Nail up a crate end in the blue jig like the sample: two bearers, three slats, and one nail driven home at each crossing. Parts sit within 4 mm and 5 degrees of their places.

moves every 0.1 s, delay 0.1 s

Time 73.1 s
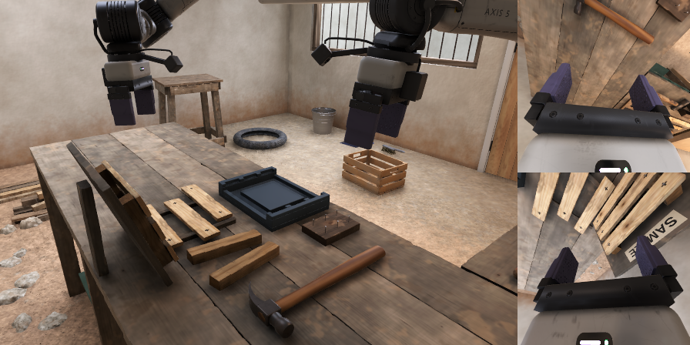C523 R439554438505600494489495401094e428510522 L543547383487599499562509578094e627504408

hold
B496500501
B486500504
B472500507
B459501511
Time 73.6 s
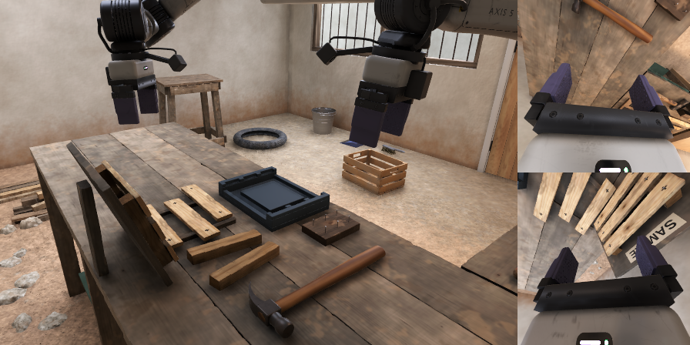C523 R444553440505600494490495401094e433510524 L549547386487599498561509578094e633504413

B449502514
B443502515
B440502516
B440503516
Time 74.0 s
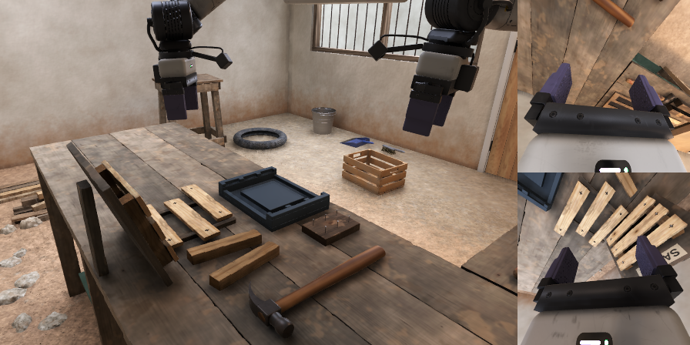C523 R468554450505600495494495400094e452510533 L575547401487599498558509581094e657504431

B443504515
B450504513
B460504511
B473503508
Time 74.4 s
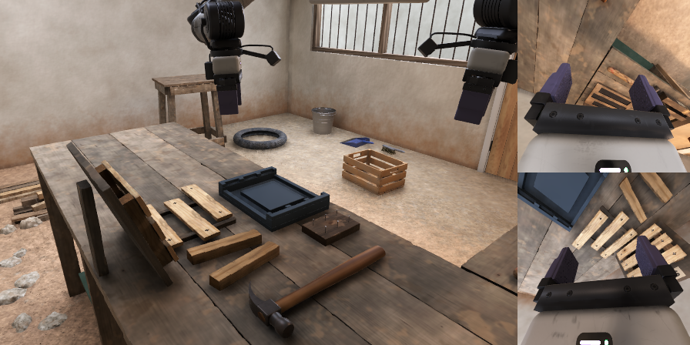C523 R488554459505600495498495400094e467510540 L597547414487599498555509583094e675504445

B487501504
hold
hold
hold
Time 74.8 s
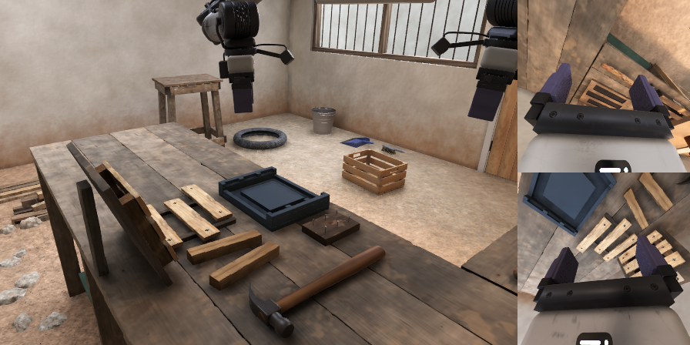C523 R493553460505600495499495400094e473510543 L602547416487599497554509584094e683504450

hold
hold
hold
hold
R499500499499500500500
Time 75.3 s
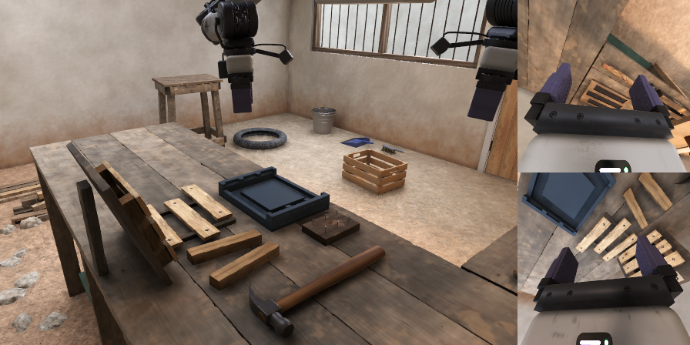C523 R493554460505600495499495400094e473510543 L602547417487599497554509584094e683504450

R498500497497498501500
R496500494495497502500
R493499491493495504500
R491498488491494505500
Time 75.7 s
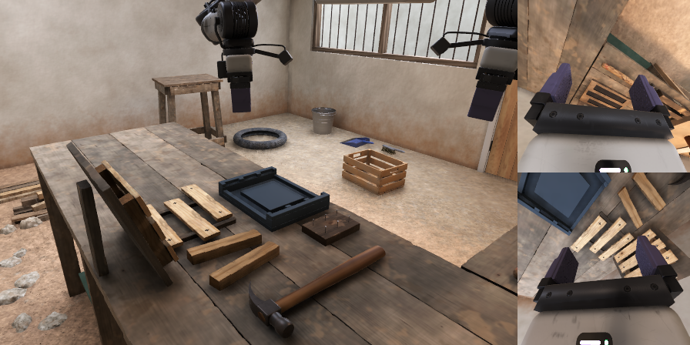C523 R492554458503599490503490401094e473510543 L602547417487599497554509584094e683504450

R489497485488492506500
R488495483486490508500
R486492481484487510500
R484489478482485512500
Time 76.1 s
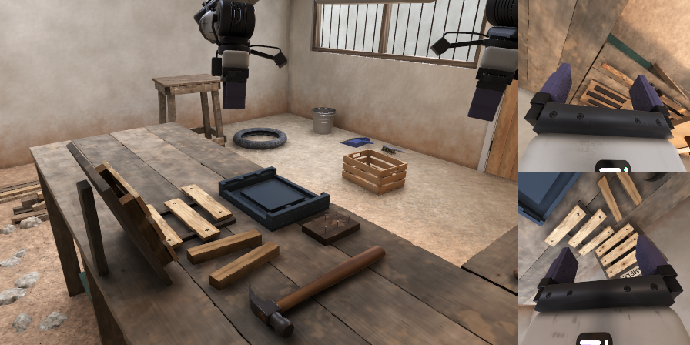C523 R486551450494595468521470407094e471509545 L602547417487599497554509584094e683504450

R482486477480484515500
R482481477479482518500
R481476477479480521500
R480470478478478525500
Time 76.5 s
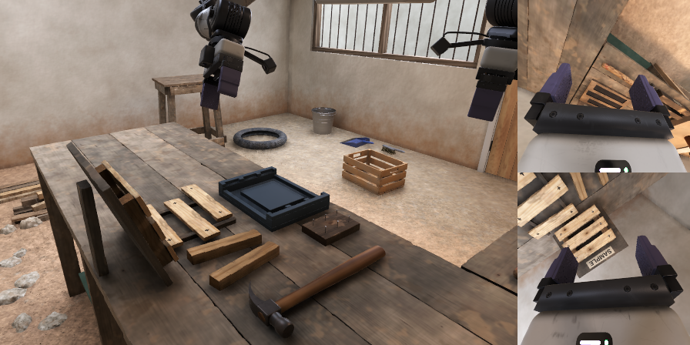C523 R478543440484577438555455430094e467507549 L602547417487599497554509584094e683504450

R480465481477477529500e491498514
R481460486477477533500e492500517
R483457491477476538500e491499518
R486454496478476542500e491499519
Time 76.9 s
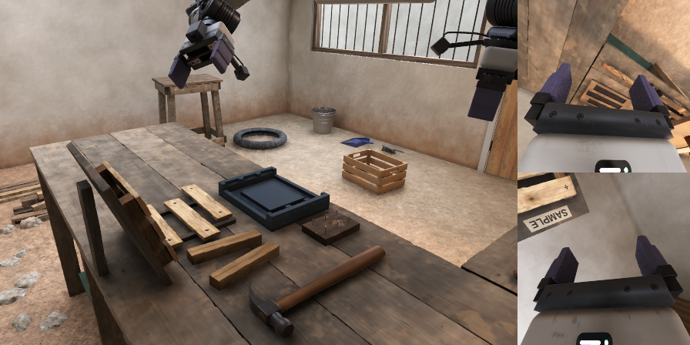C523 R470528434481547414589470464094e464506553 L602547417487599497554509584094e683504450

R489454502478477546500e491499521
R493456509479478550500e492499522
R499460516481478554500e492499523
R504468521482479556500
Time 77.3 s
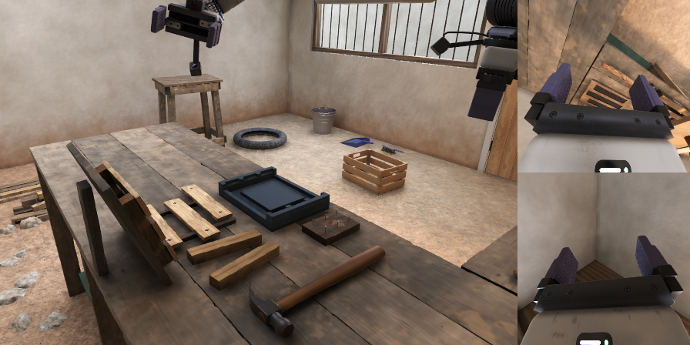C523 R466509436495507400593536498094e460505562 L602547417487599497554509584094e683504450

R508478525484480557500
R511489529486480558500
R511498532488480557500e495498523
R509509535490479556500e496499523
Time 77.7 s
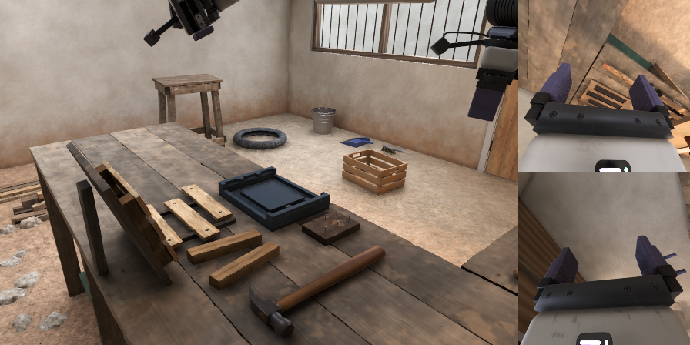C523 R470501448528495404530595504094e457503573 L602547417487599497554509584094e683504450

R505518537492479555500e496498522
R500524538494478553500e496496522
R494530539497478550500e496495520
R488533540500478547500e497495520
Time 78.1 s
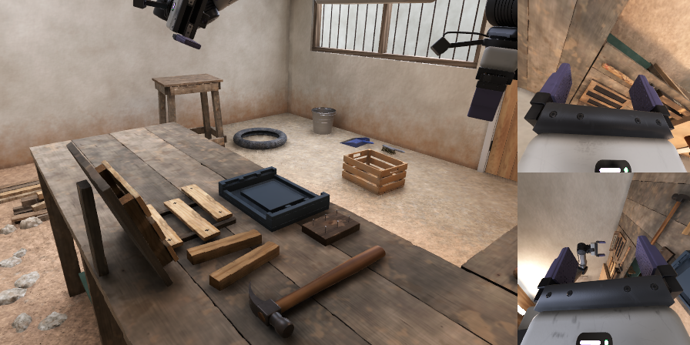C523 R471511466553525419444582489094e454501585 L602547417487599497554509584094e683504450

R483533541502479543500e497495519
R478531540504480539500e497494518
R475528540506480536500e498494516
R473524539508481533500e499495514
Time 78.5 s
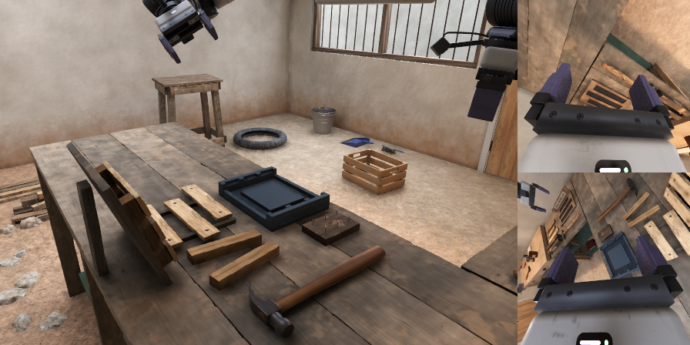C523 R462525484548562438413537468094e453499594 L602547417487599497554509584094e683504450

R473521537509484528500e499495513
R473517535510486524500e499495512
R474513532510487520500e499495510
R477509528509489516500e499496508
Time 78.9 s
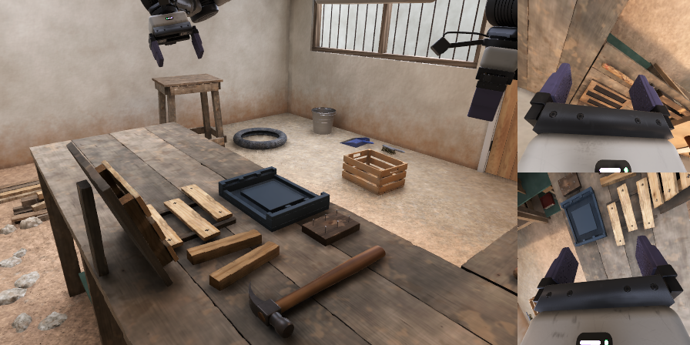C523 R452532499534583456412511453094e453497598 L602547417487599497554509584094e683504450

R481506524508491513500e500498507
R485504519507493511500e500498506
R489503514505495508500e500498504
R493501508503497504500
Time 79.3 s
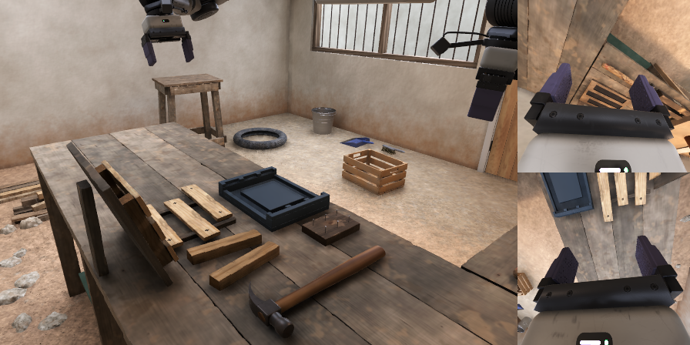C523 R444534509521593471419500442094e453496602 L602547417487599497554509584094e683504450

R497501504
R499500501
hold
hold
hold
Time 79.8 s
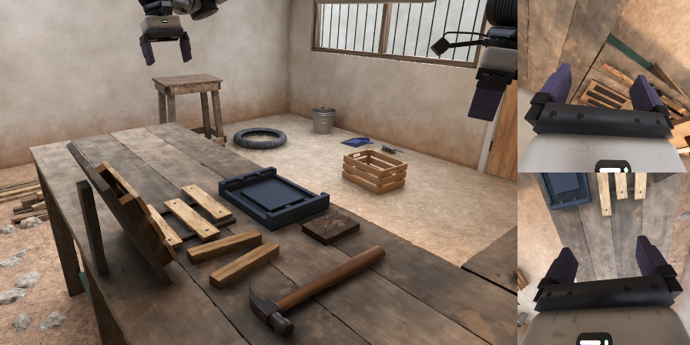C523 R443534510521594472419500441094e453495602 L602547417487599497554509584094e683504450

hold
L498501497499500501500
L494502493497501503500
L490504489494502504500
L486505485492502505500
L482505481490503507500
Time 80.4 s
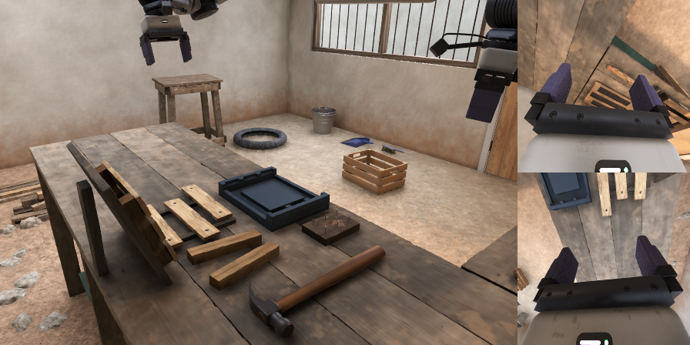C523 R443534510521594472419500441094e453495602 L600548414483598493555515582094e682506450

L478505477487505508500
L474505474485506509500
L470503471482507509500
L466501470479509510500e483516497
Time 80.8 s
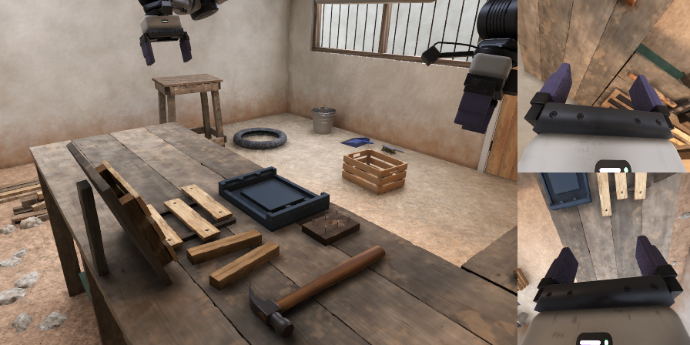C523 R443534510521594472419500441094e453495602 L588550403469592474557539572094e675513449

L461498469476511510500e481516496
L456494469474513509500e476517495
L450489472471515509500e473518494
L444483476468517508500e470518493
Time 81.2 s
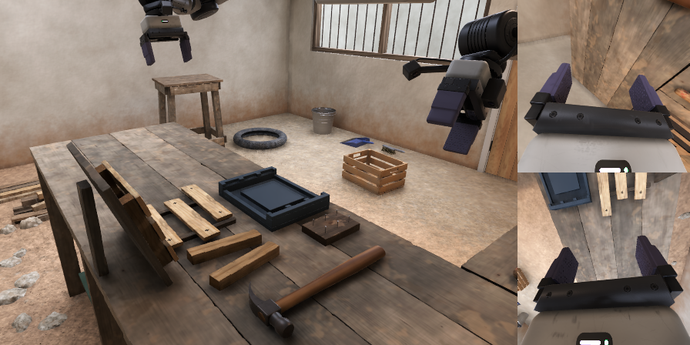C523 R443534510521594472419500441094e453496602 L570549389451572451560569541094e665520447

L440478483466518507500e466516491
L434473490463521506500e463514490
L430470500460523505500e461512490
L427466511457525504500e458510489
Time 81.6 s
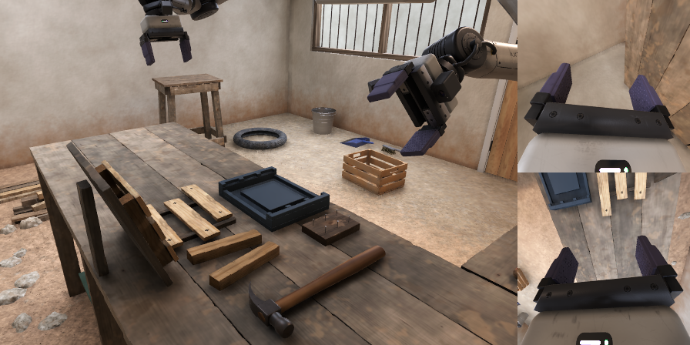C523 R443534510521594472419500441094e453496602 L547541383431541440557582491094e653525444

L425464524455526503500e455506487
L423464537453528502500
L425466549452530501500
L429471559450531501500
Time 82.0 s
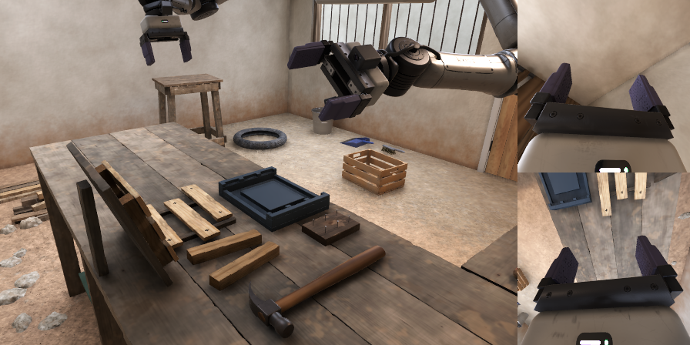C523 R443534510521594472419500441094e453496602 L511524396407498463531547418094e629527437

L436478567449532501500e450490486
L444488572449533500500e451487487
L453498573449533499500e452482487
L463508569449534498500e453478488
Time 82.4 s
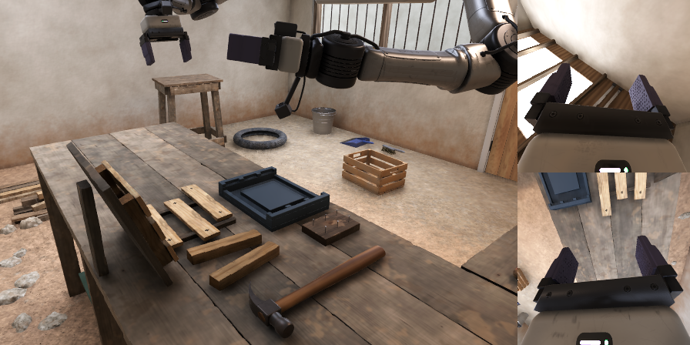C523 R443534510521594472419500441094e453496602 L487516421401487511491483402094e612524433

L473517561449534497500e455475489
L482524551450534495500e457473490
L490528537453533494500e460471492
L497530522455531492500e463469494
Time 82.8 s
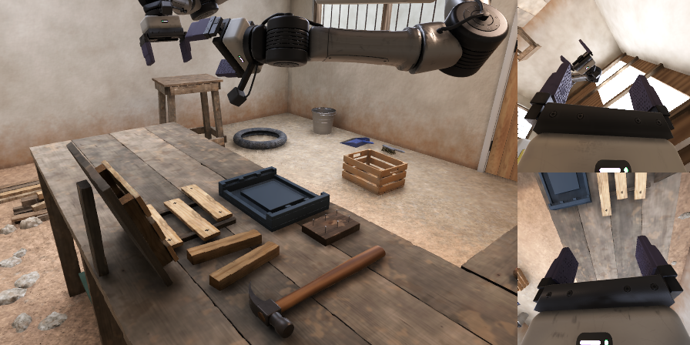C523 R443534510521594472419500441094e453496602 L474523448420518557451426455094e593514429

L502529508457529491500e466468495
L505525495460527489500e469469497
L507519484463524488500e471470498
L508512477467521487500e475472500
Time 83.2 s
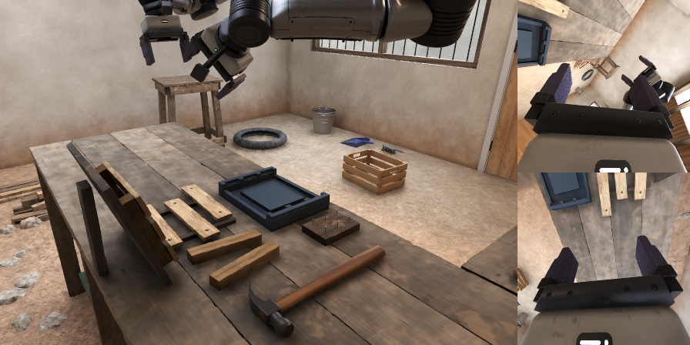C523 R443534510521594472419500441094e453496602 L475536451458571556438432539094e575498427

L509506472470518487500e477474501
L508501471473516488500e481475501
L508496471476513489500e484477501
L507493474479509489500e487480502
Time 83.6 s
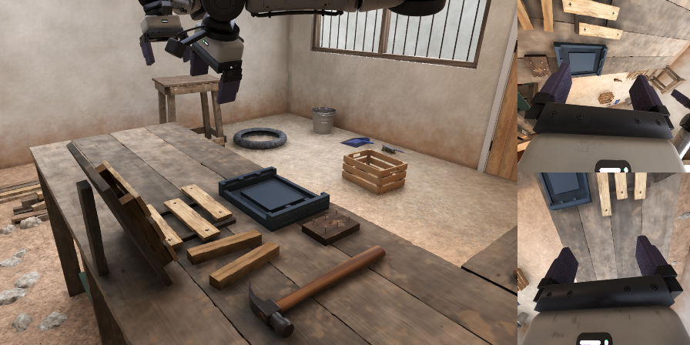C523 R443534510521594472419500441094e453496602 L478538439484595526445470578094e566487427

L506492477483507491500e489484502
L504493482487506493500
L503494487491504495500
L502496492495502497500
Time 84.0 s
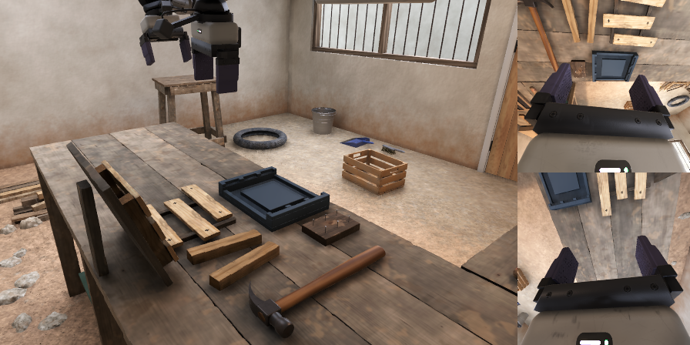C523 R443534510521594472419500441094e453495602 L481535430498600503452496587094e563481428

L501498497
hold
hold
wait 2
R500502500 L500502500
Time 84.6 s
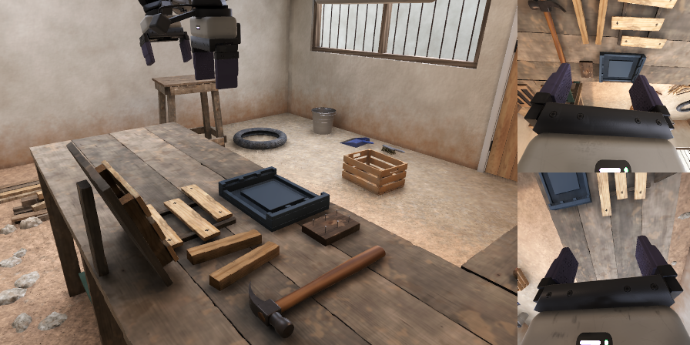C523 R443534510521594472419500441094e453495602 L481534428500600500453499588094e563480428

R500506500e500506499 L500506500e500507500
R500511500e500512499 L500511500e500513500
R501515500e500516500 L501515501e500517500
R500519500e500518500 L500519500e499518500
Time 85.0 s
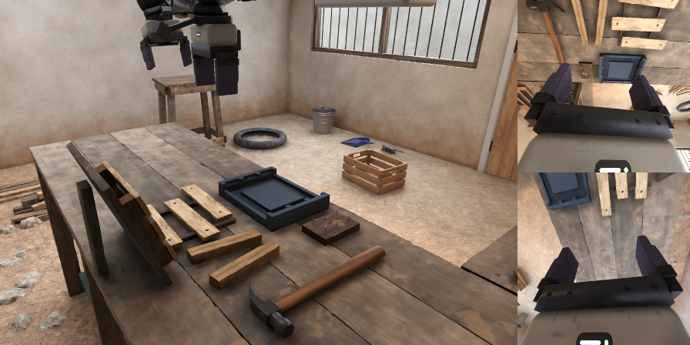C523 R443538510521594472419500441094e453498602 L481538428500600501453499588094e563483428

R500523500e500521500 L500523500e499521501
R500524500e500522500 L500524500e499522501
R500523500e500521500 L500523500e499521501
R500521500e500520500 L500520500499500500500e500520500
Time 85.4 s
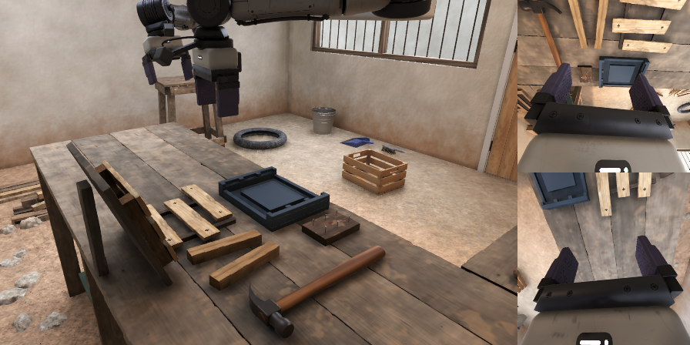C523 R443548510521594472419500441094e453507602 L481548428500600501453499588094e563492428

R500520500e500520500 L500519500e500520500
R500520500e500520500 L500520500e500520500
R500519500e500520500 L500520500e500519500
R500518500e500519500 L500519500e500519500
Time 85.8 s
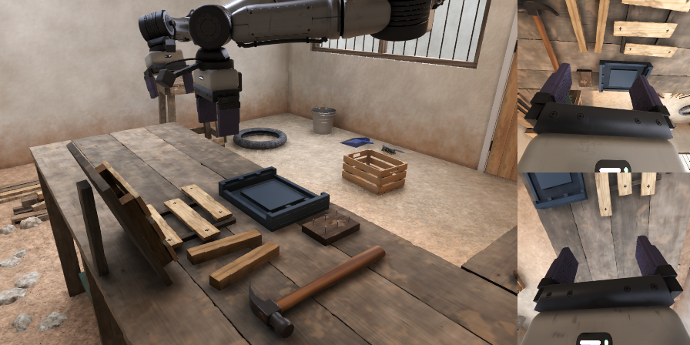C523 R443558510521594472419500441094e453518602 L481558428500600500453500588094e563503428

R500518500e500519500 L500518500e500519500
R500518500e500518500 L500518500e500519500
R500518500e500518500 L500518500e500518500
R500518500e500518500 L500518500e499518500
